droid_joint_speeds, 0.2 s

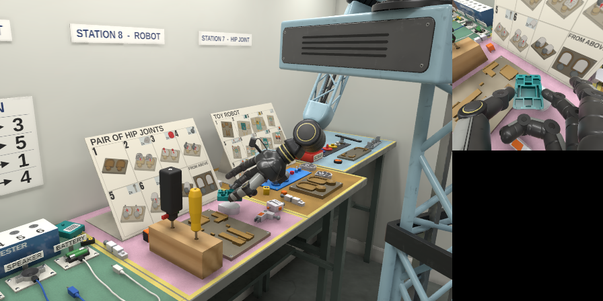R joints 35 83 21 119 -61 -34 53, 557 114 87, 37 67 -64, 87 -49 -2, 52, tips 0 -37 176, 30 90 178, 0 38 179, -30 -25 119. Torso joints 820. Camera -384 599 510, 87 -42 -27, -43 -90 1

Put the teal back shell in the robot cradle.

[-0.34, 0.07, -0.11, 0.39, 1.15, -0.86, -0.48, 0.75, 0.000, 0.000, 0.000, 0.000, 0.000, 0.000, 0.000, 0.000, 0.000, 0.000, 0.000, 0.000, -0.015]
